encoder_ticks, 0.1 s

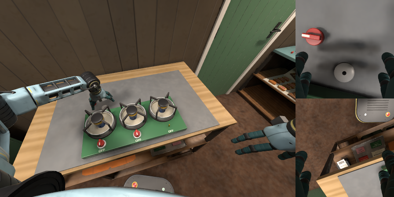R joints 94 107 -84 144 -83 97 127, 274 -348 219, -1 0 -100, 0 100 0, 112, tips 19 -66 131, 19 66 131, -19 66 131, -19 -66 131. L joints 75 59 -94 91 -110 69 -16, 524 350 49, 17 12 -98, 60 -80 0, 112, tips 19 65 131, 19 -65 131, -19 -65 131, -19 65 131. Torso joints 734. Base. Camera 129 9 609, 63 7 -77, 11 -99 0
3116,3271,1093,3685,1108,3150,3491,112,19,-66,131,19,66,131,-19,66,131,-19,-66,131,2898,2725,980,3084,792,2835,1866,112,19,65,131,19,-65,131,-19,-65,131,-19,65,131,734,0,0,2048

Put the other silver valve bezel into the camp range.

3116,3271,1093,3685,1108,3150,3491,112,19,-66,131,19,66,131,-19,66,131,-19,-66,131,2898,2725,980,3084,792,2835,1866,100,19,54,131,19,-53,131,-19,-53,131,-19,53,131,734,0,0,2048
